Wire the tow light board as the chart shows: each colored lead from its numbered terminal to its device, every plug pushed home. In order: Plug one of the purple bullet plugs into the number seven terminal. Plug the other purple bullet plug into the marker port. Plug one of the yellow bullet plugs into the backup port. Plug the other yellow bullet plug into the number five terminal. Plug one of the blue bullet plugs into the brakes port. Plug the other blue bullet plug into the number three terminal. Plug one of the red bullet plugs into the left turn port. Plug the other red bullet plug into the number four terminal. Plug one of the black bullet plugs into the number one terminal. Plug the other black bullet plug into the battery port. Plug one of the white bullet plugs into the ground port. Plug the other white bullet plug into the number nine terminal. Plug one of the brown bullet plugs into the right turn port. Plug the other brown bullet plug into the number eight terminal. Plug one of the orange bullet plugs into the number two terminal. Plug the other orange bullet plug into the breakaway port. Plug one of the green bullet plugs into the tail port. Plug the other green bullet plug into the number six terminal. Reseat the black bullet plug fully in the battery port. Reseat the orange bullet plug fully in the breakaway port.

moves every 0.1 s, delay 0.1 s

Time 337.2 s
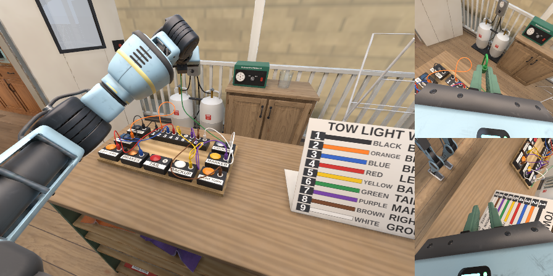C535 R606565280449582526455449573021e641557199 L474535413484552584598500519010e434541318 E517535

L506445500510505501500
L506445499509506501500
L506445498508508501500
L505446496508509500500e499476494
L505448493508508500500e498477494
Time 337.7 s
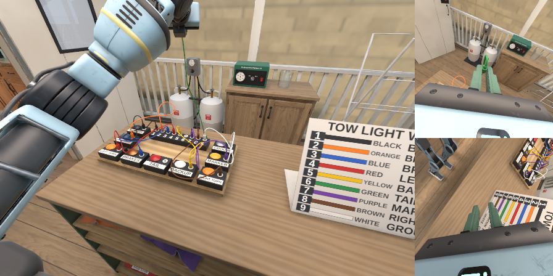C535 R606565280449582526455449573021e641557199 L477506413492537593600500508010e438529316 E517535

L504452489509508500500e495483495
L504457485508509500500e492488496
L503460481508509500500
L502464476508509500500
L503471472504512500500
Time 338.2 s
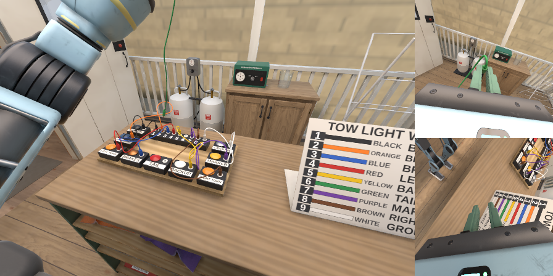C535 R606565280449582526455449573021e641557199 L479480406508523597600500492010e435520313 E517536

L503476468500515501500
L503480462498517501500
L502485459498517502500
L502490455498518502500e479500497
L501494451497518502500e477501496
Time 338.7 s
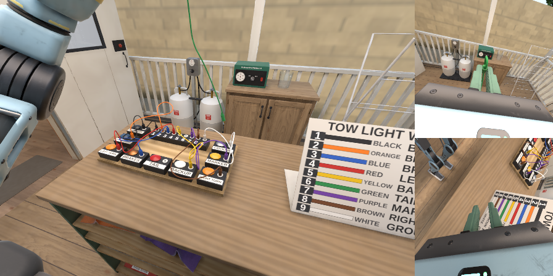C535 R606565280449582526455449573021e641557199 L481468388533521592594501466010e426518312 E517535

L501498448497518502500
L502500446497518502500
L505504448497518502500
L508506449497518502500
L512509451497518502500
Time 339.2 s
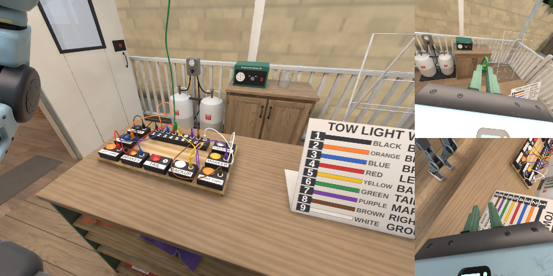C535 R607565280449582526455449573021e641557199 L483466361560526575578502437011e416520311 E517535

L514511453497518502500
L517514456497517502500
L520517459497515503500
L524520461497514505500
L526522463498513505500e507504503
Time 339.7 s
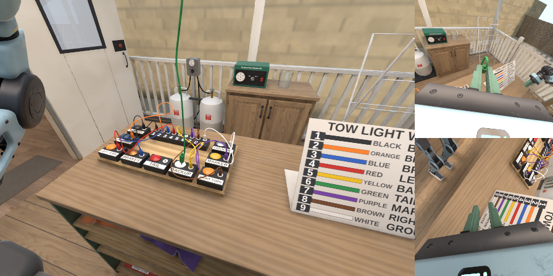C535 R607565280449582526455449573021e641557199 L491472336579531552555501416011e416524312 E517535

L529524465498512505500e511505504
L531526467498512505500
L535528469498513505500
L537529471498513505500
L534528474498512505500
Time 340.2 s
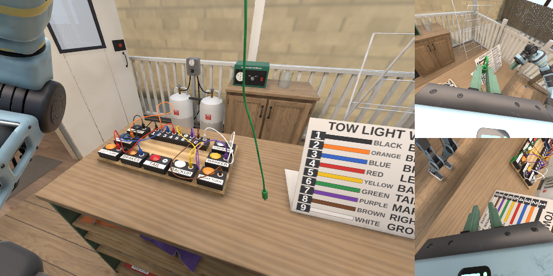C535 R606564280449582526455449573021e641557199 L507485317586540532534502406011e423527314 E517535

L531526476499510504500
L528523478499509503500
L525521480499509503500
L521518483499508503500
L518515485499506503500
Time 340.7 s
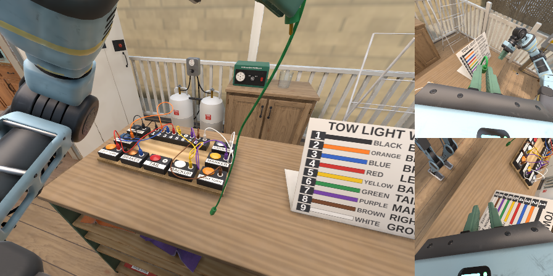C535 R606564280449582526455449573021e641557199 L523498305587547514515501401011e434533317 E517535

L516513487499505502500
L513511489499505501500
L509508493500503501500
L506506495500502501500
L503503497
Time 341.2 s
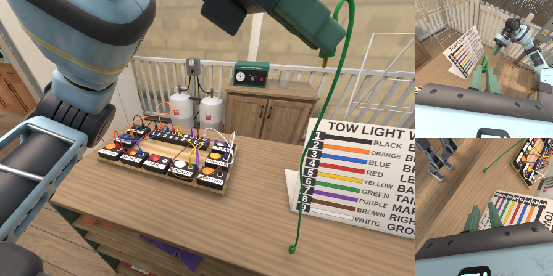C535 R606564280449582526455449573021e641557199 L531505298586550505506500400011e440535317 E517535

L501501499
hold
hold
hold
hold
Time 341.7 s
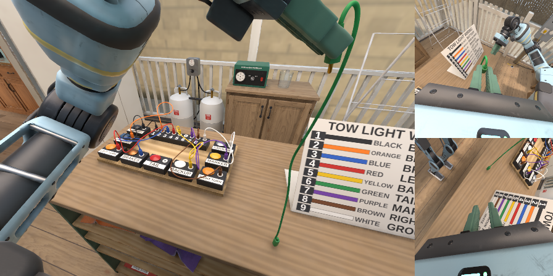C535 R606564280449582526455449573021e641557199 L532505298586551505505500400011e441536317 E517535

hold
hold
hold
hold
hold
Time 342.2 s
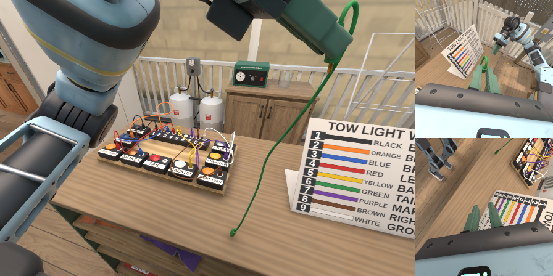C535 R606564280449582526455449573021e641557199 L532505298586551505505500400011e441536317 E517535

hold
hold
hold
hold
hold
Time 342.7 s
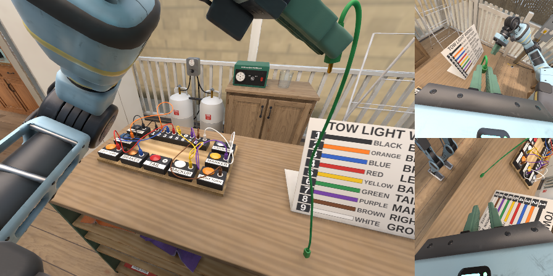C535 R606564280449582526455449573021e641557199 L532505298586551505505500400011e441536317 E517535

hold
hold
hold
hold
hold
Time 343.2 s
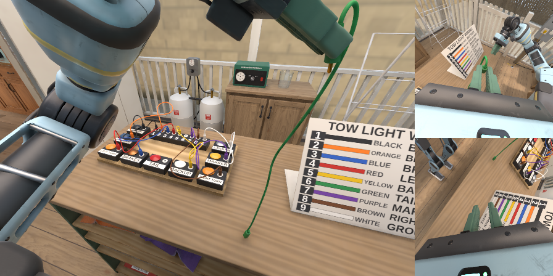C535 R606564280449582526455449573021e641557199 L532505298586551505505500400011e441536317 E517535

hold
hold
hold
hold
hold
